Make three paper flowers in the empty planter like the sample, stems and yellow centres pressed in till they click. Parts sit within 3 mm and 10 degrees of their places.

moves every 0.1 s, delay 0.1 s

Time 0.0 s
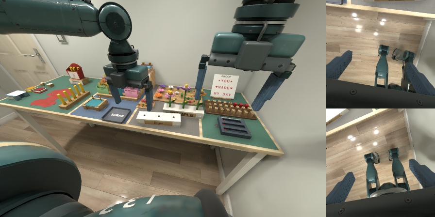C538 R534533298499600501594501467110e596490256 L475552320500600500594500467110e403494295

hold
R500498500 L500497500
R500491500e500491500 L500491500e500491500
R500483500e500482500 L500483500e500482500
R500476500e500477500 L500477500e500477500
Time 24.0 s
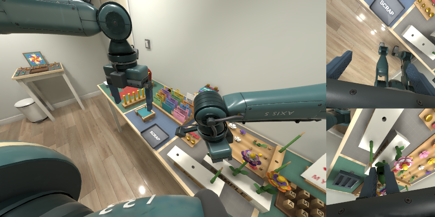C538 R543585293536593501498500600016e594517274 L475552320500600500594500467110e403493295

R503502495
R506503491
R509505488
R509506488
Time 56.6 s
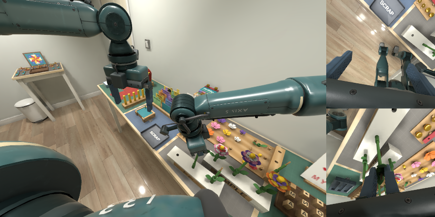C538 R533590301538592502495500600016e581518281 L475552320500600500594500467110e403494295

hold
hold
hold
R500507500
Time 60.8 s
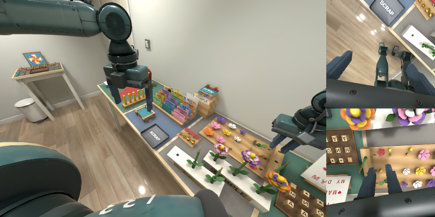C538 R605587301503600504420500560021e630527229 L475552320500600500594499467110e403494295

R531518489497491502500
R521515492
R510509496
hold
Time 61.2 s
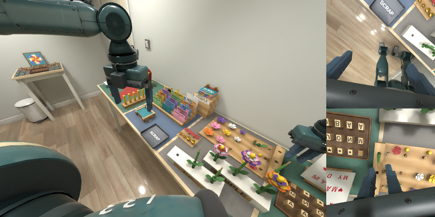C538 R618595297499600500412499548021e631531223 L475552320500600500594500467110e403494295

hold
hold
hold
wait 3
R500500501500495500500
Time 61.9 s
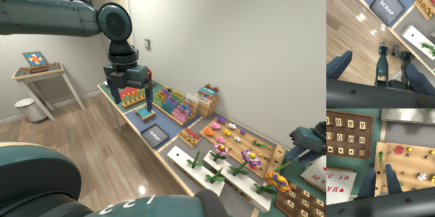C538 R619595296500600500412500548021e631531223 L475552320500600500594500467110e403494295

R500501501500490500500
R500503501500488500500
R500503502500489500500
R500503502500489500500
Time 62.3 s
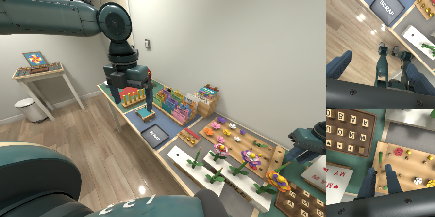C538 R619596297500600500407500536021e631532223 L475552320500600500594500467110e403494295

R500503501500488500500e500498500
R501502500500488500500
R501502501500489500500
R500508501
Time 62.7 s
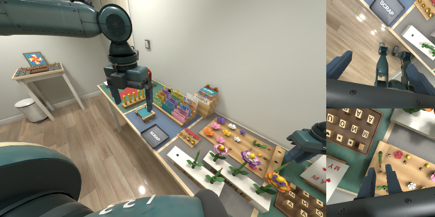C538 R619598297500600500402500519021e631532224 L475552320500600500594500467110e403494295

R500515500500498500500
R500525499
R500531500
R500532500
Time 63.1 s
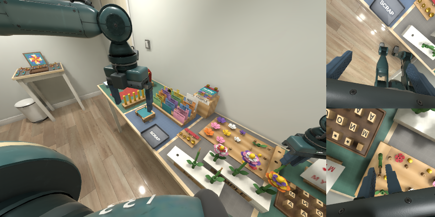C538 R619606297500600499401500515021e631534225 L475552320500600500594500467110e403494295

R500529500
R500522499
R500514499
R500506500
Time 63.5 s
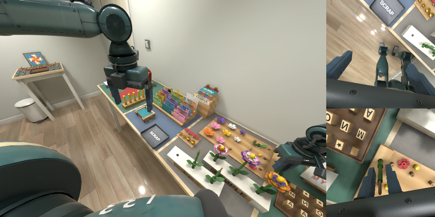C538 R619617297500600499401500515021e631538227 L475552320500600500594500467110e403494295

hold
hold
R500500500500500500479
hold
hold
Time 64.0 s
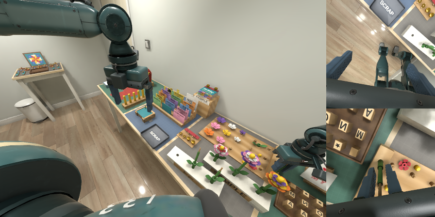C538 R619618297500600500401500515018e631539227 L475552320500600500594500467110e403494295

hold
hold
hold
R500488500e500492498 Le500500499
R499476499
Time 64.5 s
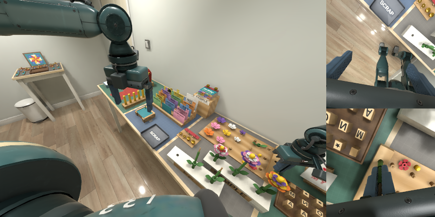C538 R619618297500600500401500515007e631539227 L475552320500600500594500467110e403494295

R496474496
R493481492
R491490487500500500500
R489498485
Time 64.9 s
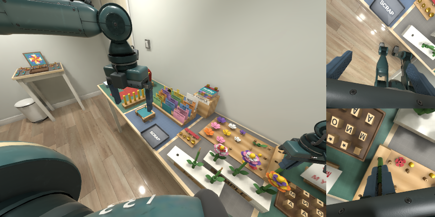C538 R618608296500600500401500515007e632535224 L475552320500600500594500467110e403494295

R492501490
R497501497500500500500
hold
hold
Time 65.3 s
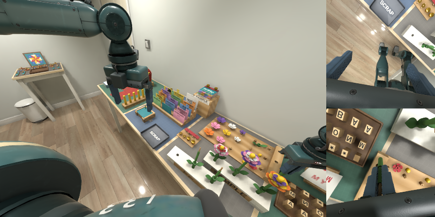C538 R615608291500600500401500515007e632535221 L475552320500600500594500467110e403494295

R500500500 B500500501
B502501509
B507502524
B512504542
B516506556
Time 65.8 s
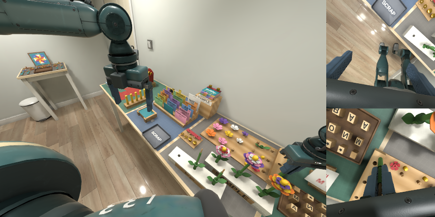C538 R615608292500600500401500515007e632535221 L475552320500600500594500467110e403494295

B518507564
B518507567
B517506564
B516505556
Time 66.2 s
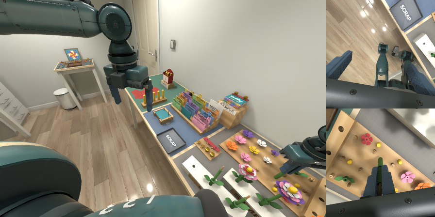C538 R615608292500600500401500515007e632535225 L475552320500600500595500467110e401494293

B513504544
B508503528
hold
hold
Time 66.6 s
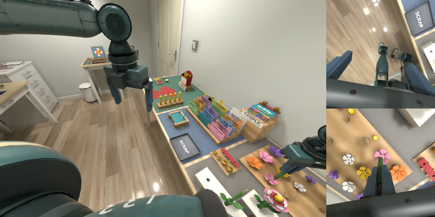C539 R615608291500600500401500515007e632535220 L475552319501600500594499467110e403494294

hold
hold
hold
hold
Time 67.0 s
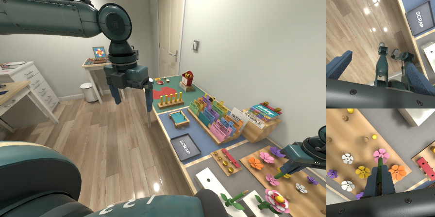C538 R615608292500600500401500515007e632535221 L475552320500600500594500467110e403494295

hold
R493494500500492500500
R485489499500484500500
R473487499500481500500
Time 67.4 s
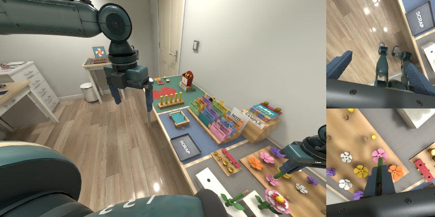C538 R614607292500600500401500511007e632535221 L475552320500600500594500467110e403494295

R463490498500481500500
R456492498500481500500
R454494498499480501500
R453496498499480501500e494492524
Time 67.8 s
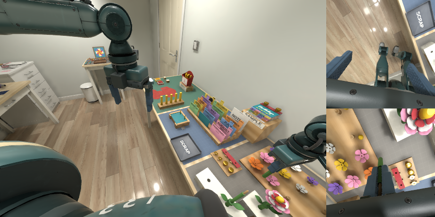C538 R597602291501600500402501479007e631533224 L475552320500600500594500467110e403494295

R453497498500481501500e493492525
R453497498500482500500
R453498498500481500500
R453500499500481501500
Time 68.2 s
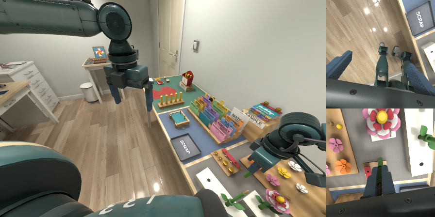C538 R576600290501600500412500452007e628530236 L475552320500600500594500467110e403494295

R454501498500481501500
R456503498500481501500
R459504498500482500500
R468507499500487500500
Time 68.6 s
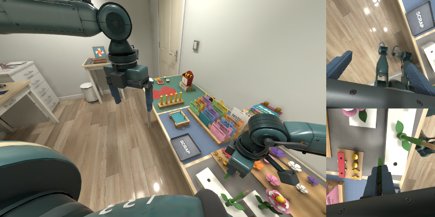C538 R557601289500600500430500429007e621530250 L475552320500600500594500467110e403493295

R479508499500493501500
R490505500500498501500
hold
hold
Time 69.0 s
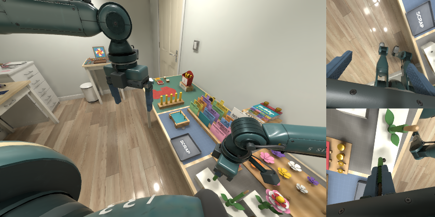C538 R549603288500600500437500423007e616532259 L475552320500600500594500467110e403493295

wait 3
R501501500e500496500
hold
R501500500
hold
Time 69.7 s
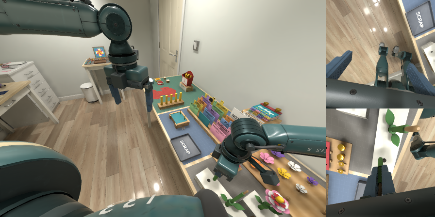C538 R549604288500600500436500423007e616531259 L475552320500600500594500467110e403494295

hold
R495502501
R491505502
R490508502
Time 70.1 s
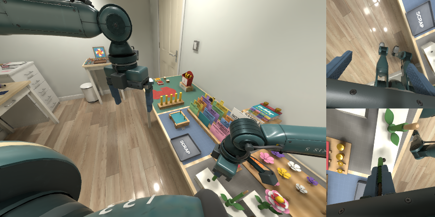C538 R548605289500600500436500423007e615531259 L475552320500600500595500467110e403494295

R492509501
R496507501
R499505500
R500505500
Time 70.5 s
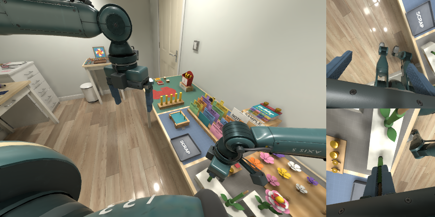C538 R545608289500600500436500423007e613533262 L475552320500600500595500467110e403494295

R500506500
R500508500
R500508500
R500505500
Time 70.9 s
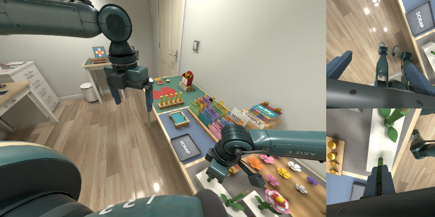C538 R545611289500600500436500423007e613535263 L475552320500600500594500467110e403494295

R500502500
hold
hold
R500505500
R500510500
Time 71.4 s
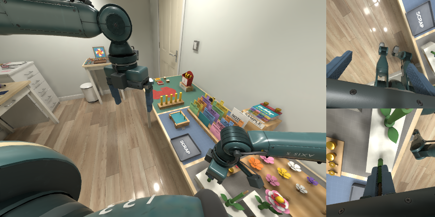C538 R545612289500600500436500423007e612536263 L475552320500600500594500467110e403494295

R500511500
R500510500
R500511500
R500514500
